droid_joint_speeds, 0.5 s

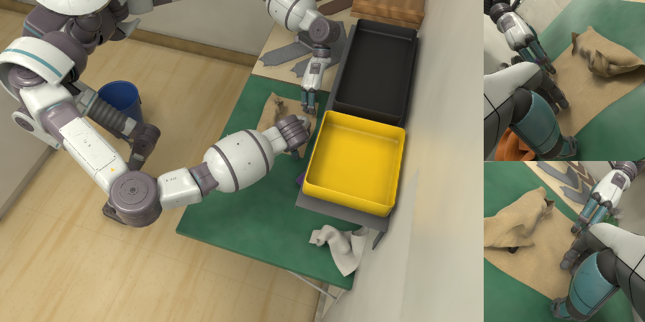R joints 118 32 -85 83 105 -55 -49, 839 15 823, 16 6 -99, 0 100 6, 53, tips 20 19 153, 30 93 155, 5 93 155. L joints 119 50 -87 82 119 -61 -71, 836 218 823, 17 -6 -98, 2 100 -6, 53, tips 21 -20 153, 30 -93 155, 6 -94 154. Torso joints 285. Base. Camera 931 -805 1918, -19 53 -83, 95 32 -1

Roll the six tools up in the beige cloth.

[0.00, -0.02, 0.00, 0.00, -0.01, 0.00, 0.02, 0.68, 0.003, 0.006, 0.000, 0.000, 0.000, 0.000, 0.000, 0.000, 0.000, 0.00, -0.01, 0.00, 0.01, -0.01, 0.01, 0.02, 0.69, 0.003, -0.004, 0.000, 0.000, 0.000, 0.000, 0.000, 0.000, 0.000, 0.000, 0.000, 0.000, 0.000]
